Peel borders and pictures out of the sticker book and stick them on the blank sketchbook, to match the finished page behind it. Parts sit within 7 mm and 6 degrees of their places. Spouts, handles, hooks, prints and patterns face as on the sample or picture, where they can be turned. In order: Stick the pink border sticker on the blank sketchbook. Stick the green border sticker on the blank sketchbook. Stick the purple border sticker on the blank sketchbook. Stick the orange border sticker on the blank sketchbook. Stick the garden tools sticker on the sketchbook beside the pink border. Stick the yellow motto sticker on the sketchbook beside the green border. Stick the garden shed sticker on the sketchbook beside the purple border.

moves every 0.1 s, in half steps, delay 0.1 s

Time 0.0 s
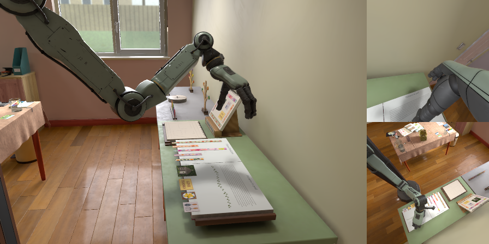C520 R548568477507600501575495434115t519487648i527625649m505626650r484626645e455558456

hold
Rm500498500
Ri497500500m500477498r500488501
Ri495500500m501448482r500451492
Ri493500499m502435455r502430465
Rm502453449r503440438
Rm502479464r504471444
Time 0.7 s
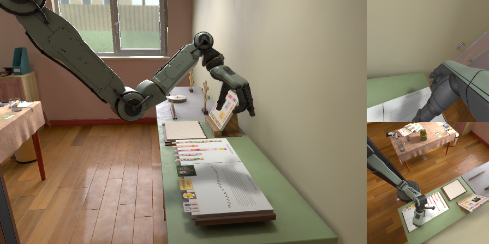C520 R548568477507600501575495434087t519487648i521622649m506563619r484564625e455558456

hold
Rm501498492r500500491
Ri500501500m500500494r500500498
R491498514499496496500t500503501i500497500
R478498538497490491500t500507501i500494500
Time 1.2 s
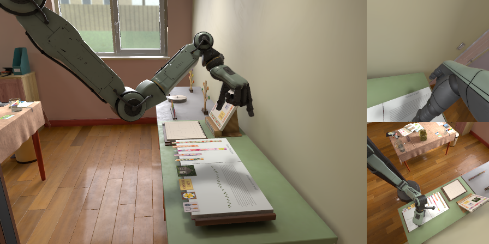C520 R548568477508600500575495434080t520487648i520621650m508552590r487548580e455558456

R466496560495486489500t500510501i500491500
R458496570493484487500t500511500i500490500
R455496578493482484500t500510500i500490500
R454498579492480483500t500510500i500489500
R452494581493478481500t500511500i500489500
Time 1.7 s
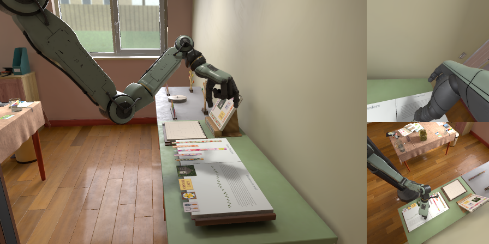C520 R538567495520598497582481446058t520502649i520606650m508553590r487548580e445562461

R450494583495478483500t500512500i500489500
R450494581495478483500t500511500i500489500
R450496578495480483500t500510500i500489500
R448494574498480483500t500510500i500489500
R447492569498478483500t500510500i500494500
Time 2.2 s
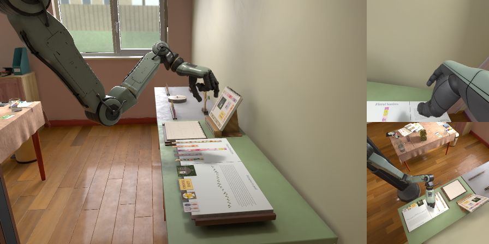C520 R524565517538593497586464465033t520518649i520589650m508553590r487548580e432566465

R443490565498478483500t500510500i500495500
R436486563498480483500t500499500i500498500
R429486559498480483500t500502499i500493499m500500499r500500498
R425484557499478484500t500501500i500498500m501500500r500500499
R424484553499476484500t500505500m500500501
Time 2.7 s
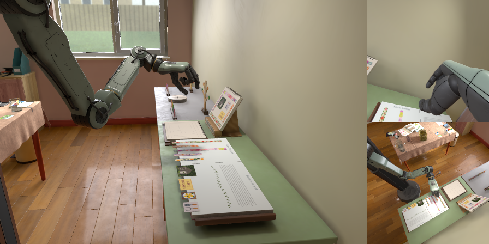C520 R507561535552585504584449484021t520526648i520581650m508552589r487548579e421569465

R421482550500478483500t500504500i500501500m500500501r500500501
R419484546500478483500t500501500i500498500
R419482546500478483500t500504499i500494499m500500498r500500499
R418482542500476483500t500499500i499500500m500500499r499500500
R417482540500476483500t500504499i500498499r500500499
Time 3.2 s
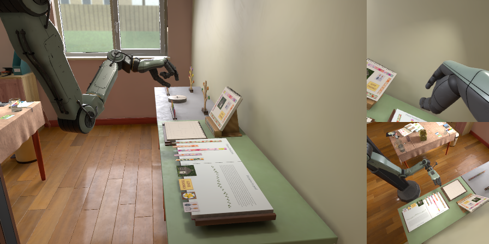C520 R485555548564576516576436501015t520531648i521578650m508552589r487548579e410572461

R414482537502476484500t500500501i500503500m500500501r500500501
R408480534502476484500
R406480531503476483500
R403478528503476483500
R402478524503476483500
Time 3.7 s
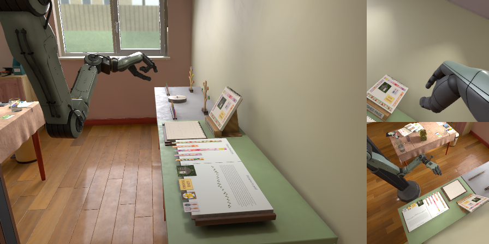C520 R457549559570563534561423517016t520531649i521580650m508552590r487548580e400575454

R402480518503476483500
R405480513503476483500
R409480506503476486500
R411480502503476486500
R411480496505476485500
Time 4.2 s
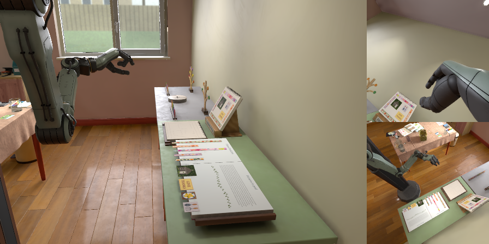C520 R431542563569551552544414526016t520531649i521580650m508552590r487548580e396577446

R410480492506476486500
R408480488506476486500
R406480485506474486500
R406482482506474486500
R407482480506476486500
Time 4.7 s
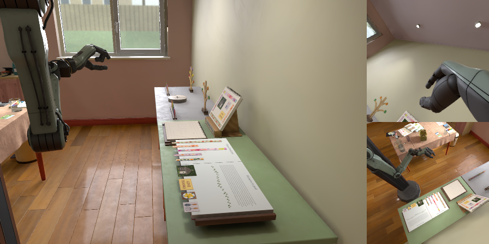C520 R407537560562539568526408529016t520531649i521580650m508552590r487548580e395579438

R410482480506478486500
R417484482506478486500
R424486484505480487500
R432486487505482490500
R442486488505484490500
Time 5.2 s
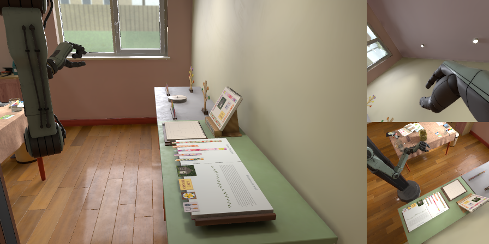C520 R381531555551527582507404527016t520531649i521580650m508552590r487548580e395580431

R462492492503490494500
R483498497501494499500
R497500500500498500500
hold
hold
hold
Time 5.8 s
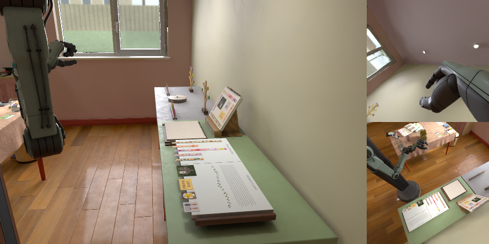C520 R376530554547525584504404527016t520531649i521580650m508552590r487548580e396580430

hold
B500500497
B500500493
B500500488
B500500483
B500500478
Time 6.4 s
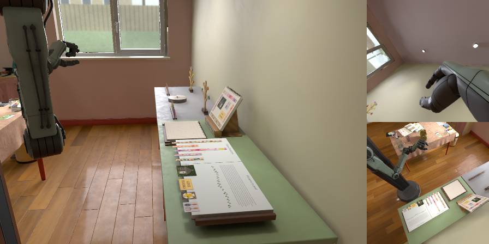C520 R379530554549525583504404526016t520531649i521580650m508552590r487548580e396580430

R503500500 B500500474
B500500470
B500500465
B500500461
B500500458
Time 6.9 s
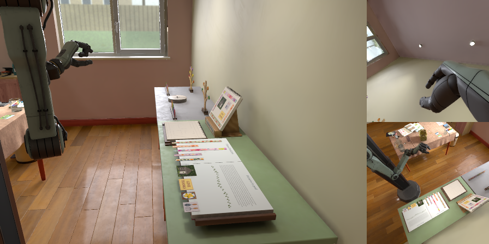C520 R398530553560525576508404526016t520531649i521580650m508552590r487548580e398580428

B500500454
B500500450
B500500447
B500500444
B500500441
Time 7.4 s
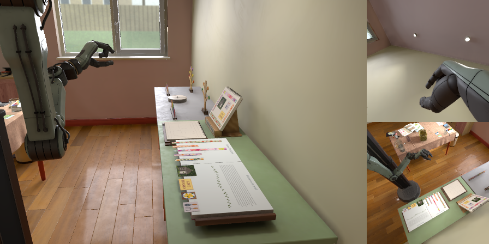C520 R422530549572525565512404524016t520531649i521580650m508552590r487548580e400580426

R501498499 B500500439
B500500437
B500500435
B500500433
B500500432
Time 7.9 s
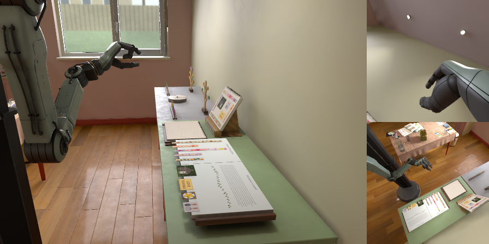C520 R453530535585525546517404520016t520531649i521580650m508552590r487548580e402580421

R500500500 B500500431
B500500430
B500500429
B500500430
B500500430
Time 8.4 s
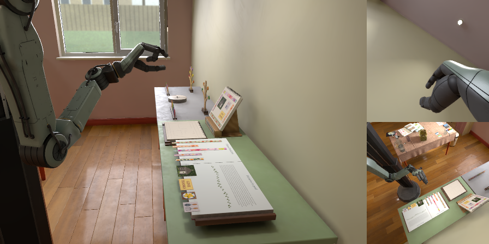C520 R485530509595525519523404514016t520531649i521580650m508552590r487548580e403580415

B500500431
B500500431
B500500432
B500500434
B500500436
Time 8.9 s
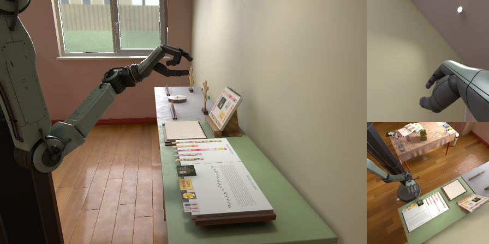C520 R505530483597525496525404509016t520531649i521580650m508552590r487548580e403580410

B500500439
B500500441
B500500443
B500500446
B500500450
